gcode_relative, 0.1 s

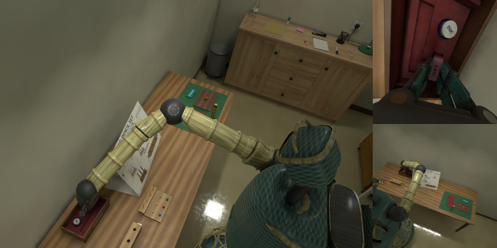R 838 137 45, 21 -8 -98, 98 -2 21, 20. Base. Camera 351 550 1315, 14 -65 -74, -93 -34 13

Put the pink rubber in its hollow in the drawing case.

G91 G1 X-1.2 Y1.2 Z-0.3 A0.1 B0.2 C0.0 S11.7
